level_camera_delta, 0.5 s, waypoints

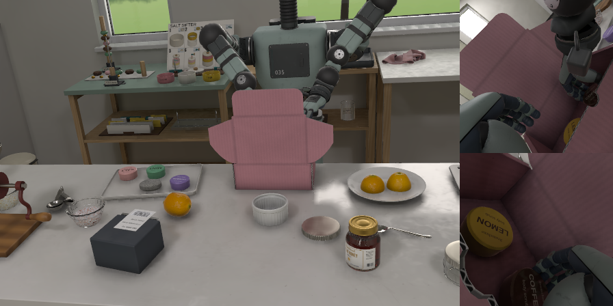R 30 631 1329, 0 100 -6, 6 -6 -100, 51, tips 13 7 104, 18 71 105, 4 71 105, -10 66 102. L 162 543 1381, -22 92 -33, 49 39 78, 66, tips 13 0 105, 18 -79 105, 3 -79 106, -11 -79 102. Base. Camera 655, -4 39 92, 100 10 0

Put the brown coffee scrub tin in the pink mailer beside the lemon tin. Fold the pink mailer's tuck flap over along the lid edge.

R500501500500500500505t500497500i500502500m500503500r500502500 L500500500500500500501t500500500i500500500m500499500r500500500 B500500500
